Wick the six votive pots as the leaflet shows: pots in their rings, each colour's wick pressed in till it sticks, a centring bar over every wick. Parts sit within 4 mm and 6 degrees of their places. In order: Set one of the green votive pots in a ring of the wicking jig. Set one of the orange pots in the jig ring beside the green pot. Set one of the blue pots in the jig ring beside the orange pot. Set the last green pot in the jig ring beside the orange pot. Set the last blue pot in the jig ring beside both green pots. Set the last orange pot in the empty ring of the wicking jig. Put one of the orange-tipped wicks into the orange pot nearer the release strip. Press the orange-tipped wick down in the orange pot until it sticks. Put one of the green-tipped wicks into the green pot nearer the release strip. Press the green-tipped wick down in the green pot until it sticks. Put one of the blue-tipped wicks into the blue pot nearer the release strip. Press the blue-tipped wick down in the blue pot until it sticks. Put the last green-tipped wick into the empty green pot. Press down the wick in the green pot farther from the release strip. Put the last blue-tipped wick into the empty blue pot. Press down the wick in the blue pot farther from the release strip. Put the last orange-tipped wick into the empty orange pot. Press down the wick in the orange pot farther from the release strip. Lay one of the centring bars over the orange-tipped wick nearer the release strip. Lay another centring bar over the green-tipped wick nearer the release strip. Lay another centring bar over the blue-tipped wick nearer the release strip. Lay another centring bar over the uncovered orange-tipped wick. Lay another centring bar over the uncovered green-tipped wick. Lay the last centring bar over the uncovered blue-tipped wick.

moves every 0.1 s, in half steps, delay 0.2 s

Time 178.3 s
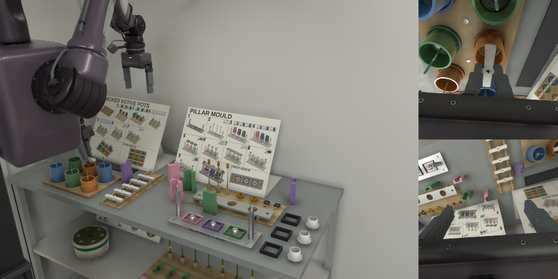C521 R436583578500600500426500567110e439493496 L369665614522597487551500586018e300557588

L499516496
hold
hold
L499498496
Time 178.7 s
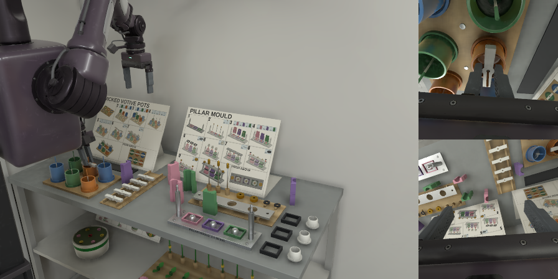C521 R437583578500600500426500567110e439493496 L369671614522597487551500586018e303558589

hold
L499498496500500500513
hold
hold
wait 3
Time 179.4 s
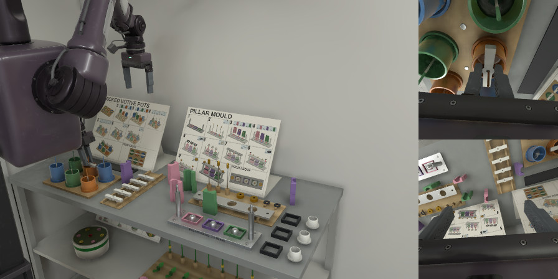C521 R437583578500600500426500567110e439493496 L369670614522597487551500586023e303558589

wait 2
L502498498
hold
L500486498
L500466498
L499442496
L501420496
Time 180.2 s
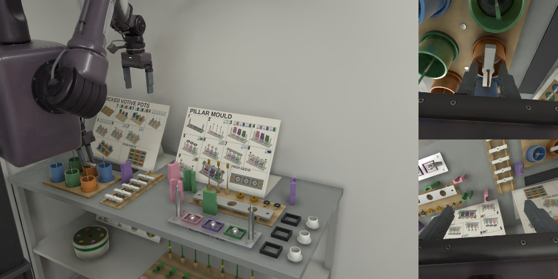C521 R437583578500600500426500567110e439493496 L369670614522597487551500586031e302558589

L517416493
L544426486500500502500
L570454480503500504500
L590490478503500506500e569496545
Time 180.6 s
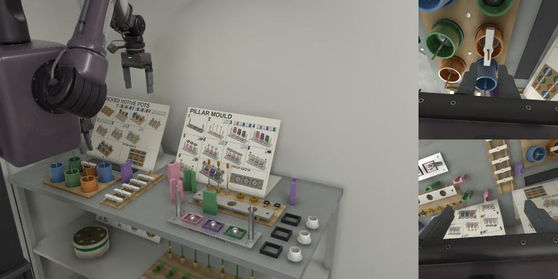C521 R436583578500600500426500567110e439493496 L370654614523597487550500586031e298555586

L597512475503500508500
L597516475503500506500
L595518471503500506500
L595518473505500505500
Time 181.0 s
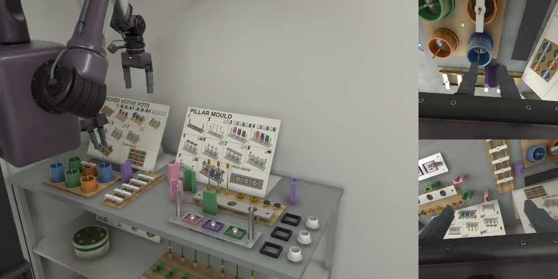C521 R437583578500600500426500567110e439493496 L388650610519598489550500586031e310554594

L595518471505500503500
L595518473503500504500e608510514
L591522476503500506500
L586530479505500505500
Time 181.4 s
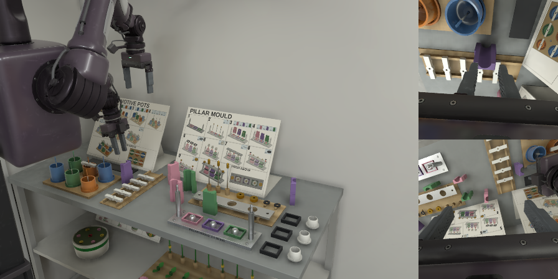C521 R436583578500600500426500567110e439493496 L409655604515599492550500586031e331558600

L566540481
L538548487
L517548493
L506538497502500500500
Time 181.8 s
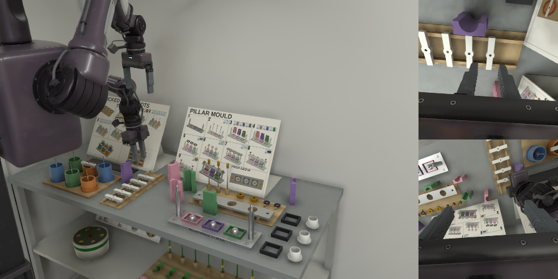C521 R437583578500600500426500567110e439493496 L428662600511599493551500586031e353562600

L500522498
L499508496500500500500
hold
hold
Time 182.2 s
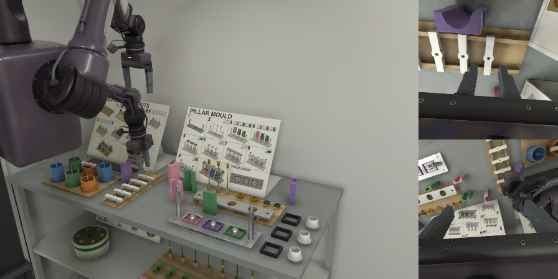C521 R436583578500600500426500567110e439493496 L430671600511599494550500586031e357566599

hold
L502512498
L502526498
L499534496
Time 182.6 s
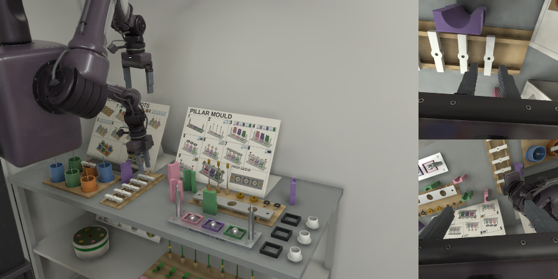C521 R437583578500600500426500567110e439493496 L430671600511599494551500586031e357566599

L500534498
L500526498
L499518496
hold
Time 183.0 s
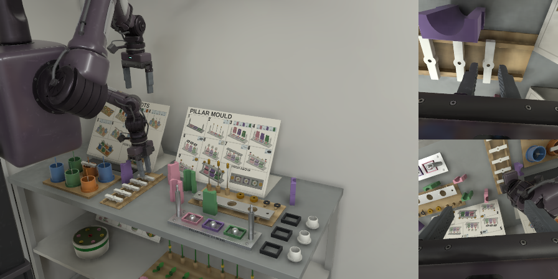C521 R437583578500600500426500567110e439493496 L431678600511599494551500586031e359570598

hold
hold
L500498498500500500481
hold
hold
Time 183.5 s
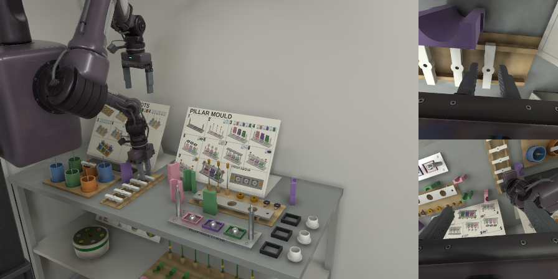C521 R436583578500600500426500567110e439493496 L431680600511599494551500586031e360572597

hold
hold
hold
hold
